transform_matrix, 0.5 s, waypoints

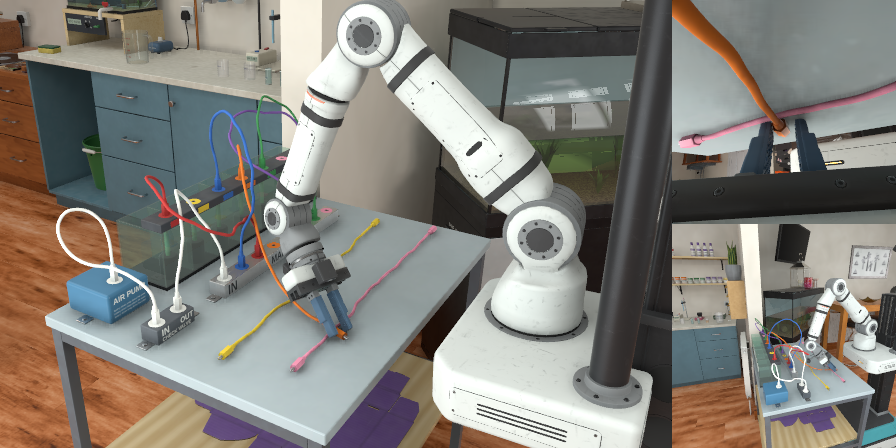R 415 115 17, -65 27 -71, -39 -92 0, 22. Camera -60 984 671, 44 -79 -42, -87 -50 2
matrix: 0.650 -0.387 -0.654 0.415 -0.273 -0.922 0.274 0.115 -0.709 0.000 -0.705 0.017; gripper: 0.022

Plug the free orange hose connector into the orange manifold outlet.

matrix: 0.652 -0.386 -0.653 0.415 -0.275 -0.922 0.271 0.116 -0.707 0.002 -0.708 0.016; gripper: 0.002
